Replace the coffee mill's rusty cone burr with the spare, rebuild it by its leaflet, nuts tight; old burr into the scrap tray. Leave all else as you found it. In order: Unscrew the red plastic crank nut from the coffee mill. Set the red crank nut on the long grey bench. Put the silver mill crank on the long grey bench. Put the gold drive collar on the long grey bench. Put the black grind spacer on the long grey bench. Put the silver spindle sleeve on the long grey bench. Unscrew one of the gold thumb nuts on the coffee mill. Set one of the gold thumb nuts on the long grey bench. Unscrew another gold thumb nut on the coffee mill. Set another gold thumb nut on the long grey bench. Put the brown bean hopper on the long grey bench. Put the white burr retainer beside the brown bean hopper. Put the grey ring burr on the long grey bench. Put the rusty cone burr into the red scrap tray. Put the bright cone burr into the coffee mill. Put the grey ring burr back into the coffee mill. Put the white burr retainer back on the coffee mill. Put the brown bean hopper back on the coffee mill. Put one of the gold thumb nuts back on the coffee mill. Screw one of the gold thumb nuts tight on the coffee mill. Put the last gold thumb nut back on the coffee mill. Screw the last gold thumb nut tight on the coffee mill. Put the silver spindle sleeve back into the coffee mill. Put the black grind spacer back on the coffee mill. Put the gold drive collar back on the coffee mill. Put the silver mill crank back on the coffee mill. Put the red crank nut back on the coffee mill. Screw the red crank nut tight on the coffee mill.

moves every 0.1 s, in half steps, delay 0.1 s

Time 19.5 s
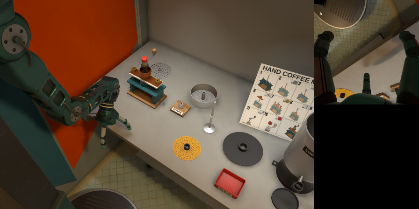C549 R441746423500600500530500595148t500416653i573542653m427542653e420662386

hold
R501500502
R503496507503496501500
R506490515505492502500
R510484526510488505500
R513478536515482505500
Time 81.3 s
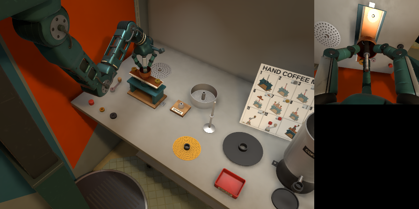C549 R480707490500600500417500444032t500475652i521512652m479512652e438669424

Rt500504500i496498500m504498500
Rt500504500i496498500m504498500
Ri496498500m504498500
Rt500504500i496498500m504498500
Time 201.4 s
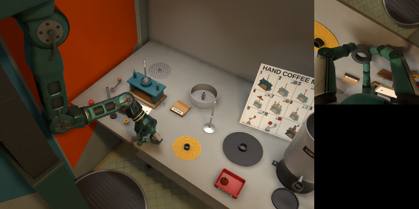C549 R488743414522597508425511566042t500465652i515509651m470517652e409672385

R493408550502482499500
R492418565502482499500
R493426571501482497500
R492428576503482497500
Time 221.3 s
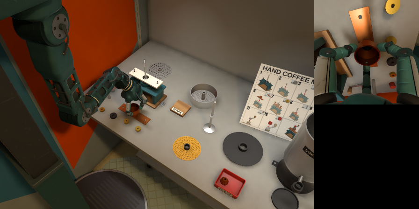C549 R465744458500600500402500482052t500468652i530517652m469518652e424675394

R502406506
R505400509
R508398516
R510400520
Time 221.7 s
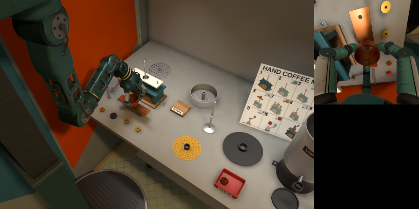C549 R466724459500600501402500482052t500468652i530517652m469518652e424675396

R514400525
R514400527
R514400527
R516402530
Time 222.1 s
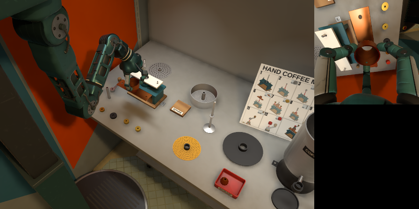C549 R468702464500600501402500482052t500468652i530517652m469518652e429674408

R519410540500502500500
R526418552
R534436568
R540456577
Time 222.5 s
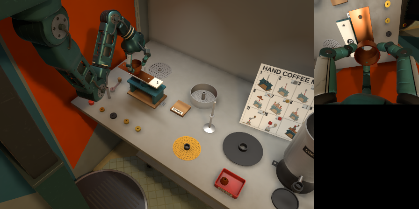C549 R473683474500600501402500482052t500468652i530517652m469518652e438668427

R536488574
R530522563
R518554536
R504574511
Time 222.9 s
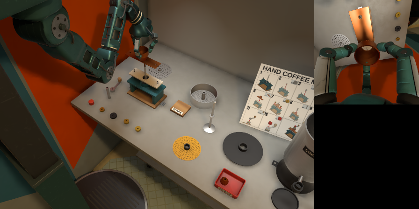C549 R481683489500600500402500482052t500468652i530517652m469518652e441663435

R497584499
R497584499
R499574498
R500558500
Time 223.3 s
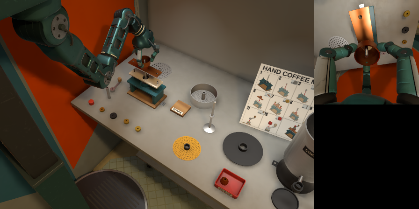C549 R481701490500600500402500482052t500468652i530517652m469518652e439667429

R500532500
hold
hold
hold
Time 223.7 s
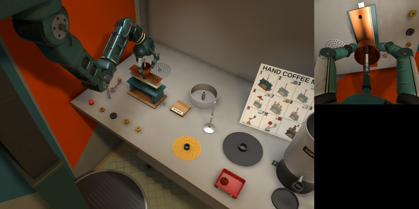C549 R481707490500600501402500482052t500468652i530517652m469518652e438667428

R500502500
hold
R500504500500498500500
R500504500
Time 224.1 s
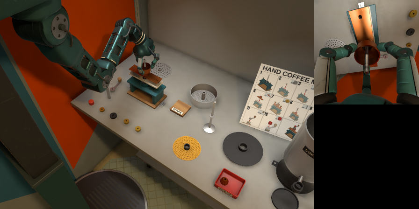C549 R481707490500600501402500482052t500468652i530517652m469518652e438667428

R499508498
R499508498
R500508500
R500508500
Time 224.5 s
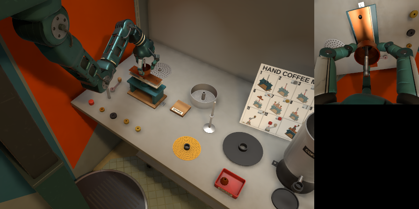C549 R481709490500600501402500482052t500468652i530517652m470518652e438668427

hold
R500500500
hold
hold
R500502500
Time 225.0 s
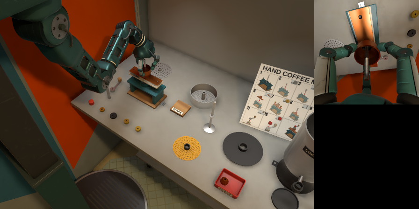C549 R481710490500600501402500482052t500468652i530517652m470518652e438668427

R500508500
R500510500
R500510500
R500506500
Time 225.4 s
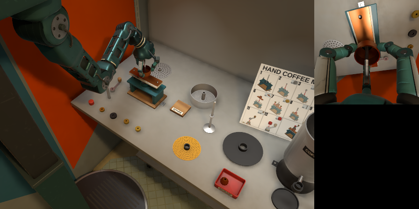C549 R481712490500600501402500482052t500468652i530517652m470518652e438668427

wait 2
R500500500t500508498i489494497m511494497
Rt500501500i499500500m501500500
Rt500499500i501500500m499500500
Rt500499500i501501500m499501500
Rt500498500i501501500m499501500
Rt500498500i502501500m498501500
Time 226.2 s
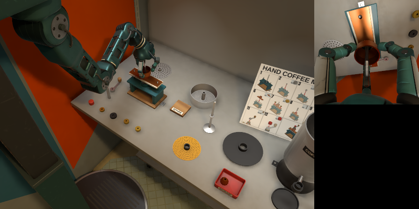C549 R481713490500600501402500482057t500465653i532519653m467519652e438668427

Rt500491500i507504500m493504500
Rt500491500m493504500
Rm496502500
hold
Rt500499500
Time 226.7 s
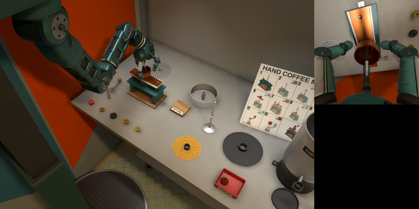C549 R481713490500600501402500482073t500455653i539522653m461522652e438668427

hold
R500478500500504500500
R500442500500510500500
R500412500500516500500
R500400500498518501500
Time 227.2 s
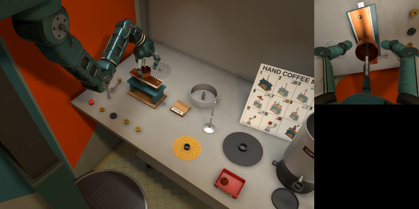C549 R481704490500600501401500487073t500455653i539522653m461522652e439666430

R497402486498518501500
R493420460498520501500
R487454432498522501500
R483494408499522503500
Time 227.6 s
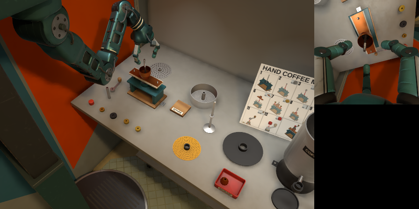C549 R480685484501600501400501501073t500455653i539522653m461522652e440665432

R482528400499520503500
R484550406498520501500
R484566418498522501500
R486578428498520501500
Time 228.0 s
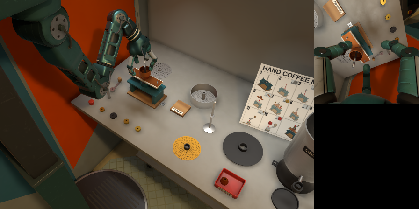C549 R476692464500600501401500517073t500455653i539522653m461522652e434672415

R488584434498518501500
R489586436499518498500
R488586434499520498500
R486586435500520500500
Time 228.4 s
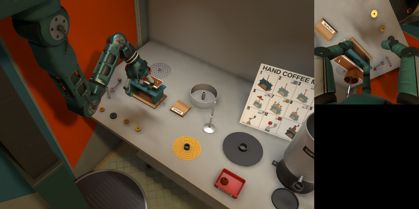C549 R474711449500600501405500531073t500455653i539522653m461522652e426675398

R488588440500518500500
R488590445500518500500
R491590454500516500500
R494588468
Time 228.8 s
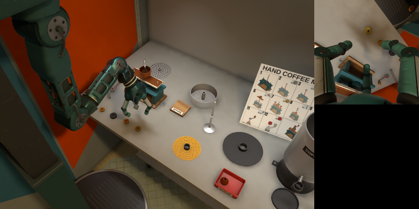C549 R471731436499600501410499544073t500455653i539522653m461522652e419674388

R497580482499504498500
R497568493
R499546498
R500520500
